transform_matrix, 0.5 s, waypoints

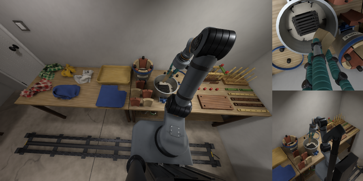R 564 -91 317, 17 11 -98, -48 88 2, 32. Base. Camera 10 174 899, 54 3 -84, 6 -100 0
matrix: -0.863 -0.478 0.165 0.564 -0.465 0.878 0.111 -0.091 -0.198 0.019 -0.980 0.317; gripper: 0.032
base: 0.000 0.000 0.000

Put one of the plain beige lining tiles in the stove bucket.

matrix: -0.990 0.023 0.138 0.516 0.040 0.991 0.127 -0.094 -0.134 0.131 -0.982 0.318; gripper: 0.000
